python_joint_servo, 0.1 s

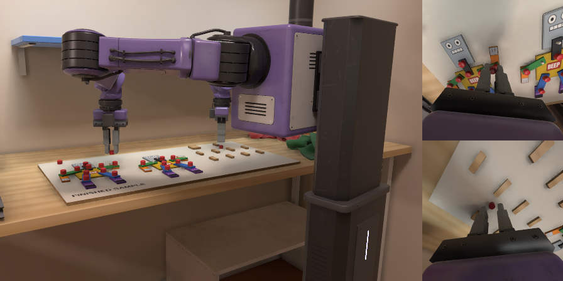R joints 118 32 43 103 -52 -66 29, 490 -163 50, 0 0 -100, -70 71 0, 24. L joints 96 60 74 101 62 94 -26, 509 290 67, 0 1 -100, -62 -78 -1, 15. Torso joints 718. Base. Camera -518 834 321, 72 -67 -19, -68 -73 1
right.servo_j([2.060, 0.557, 0.756, 1.804, -0.911, -1.156, 0.507])
right.gripper.move(0.024)
left.servo_j([1.667, 1.041, 1.295, 1.767, 1.080, 1.642, -0.448])
left.gripper.move(0.015)
torso.move(0.718)
base.move(0.000, 0.000, 0.000)

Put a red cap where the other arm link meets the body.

right.servo_j([2.060, 0.557, 0.755, 1.803, -0.911, -1.156, 0.507])
left.servo_j([1.660, 0.971, 1.304, 1.920, 1.057, 1.641, -0.293])
left.gripper.move(0.000)
